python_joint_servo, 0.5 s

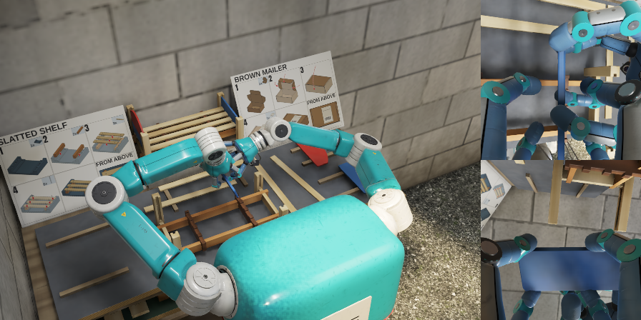R joints 72 42 -46 103 110 -44 -79, 456 39 230, 0 95 -32, -78 20 59, 63, tips 0 -38 123, 38 0 123, 0 38 123, -38 0 123. L joints 105 50 -63 116 -88 81 51, 422 46 237, 37 -29 -88, 66 -59 47, 53, tips 0 33 123, 33 0 123, 0 -34 123, -33 0 123. Torso joints 348. Base. Camera -638 501 1293, 68 -33 -66, -45 -89 -2
right.servo_j([1.255, 0.736, -0.805, 1.798, 1.925, -0.766, -1.381])
right.gripper.move(0.063)
right.move_thumb(0.000, -0.038, 0.123)
right.move_index(0.038, 0.000, 0.123)
right.move_middle(0.000, 0.038, 0.123)
right.move_ring(-0.038, 0.000, 0.123)
left.servo_j([1.839, 0.881, -1.095, 2.026, -1.529, 1.410, 0.884])
left.gripper.move(0.053)
left.move_thumb(0.000, 0.033, 0.123)
left.move_index(0.033, 0.000, 0.123)
left.move_middle(0.000, -0.034, 0.123)
left.move_ring(-0.033, 0.000, 0.123)
torso.move(0.348)
base.move(0.000, 0.000, 0.000)

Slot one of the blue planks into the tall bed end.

right.gripper.move(0.048)
right.move_thumb(0.000, -0.027, 0.120)
right.move_index(0.022, -0.002, 0.119)
right.move_middle(0.000, 0.022, 0.119)
right.move_ring(-0.022, -0.002, 0.119)
left.gripper.move(0.038)
left.move_thumb(0.000, 0.025, 0.123)
left.move_index(0.024, 0.000, 0.123)
left.move_middle(0.000, -0.025, 0.123)
left.move_ring(-0.026, 0.000, 0.123)
